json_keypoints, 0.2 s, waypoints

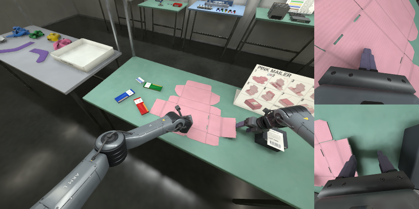R 645 -475 40, 25 17 -95, -23 -95 -22, 61. L 680 -116 20, 66 -15 -73, 16 -93 34, 0. Base. Head 8 52. Camera 235 10 712, 61 8 -79, 14 -99 0
{"right": {"points": [614.3, -494.8, 154.7, 653.7, -436.5, 49.3, 635.3, -513.4, 31.1]}, "left": {"points": [600.1, -98.6, 108.3, 681.5, -125.8, 23.8, 678.2, -107.2, 17.0]}, "base": [0.0, 0.0, 0.000], "head": [0.138, 0.909]}

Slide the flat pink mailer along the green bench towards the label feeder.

{"right": {"points": [614.1, -488.3, 155.4, 657.9, -411.3, 64.7, 640.3, -484.2, 31.4]}, "left": {"points": [597.9, -98.9, 95.7, 677.7, -126.6, 9.9, 674.4, -107.9, 3.1]}, "base": [0.1, 0.1, 0.000]}
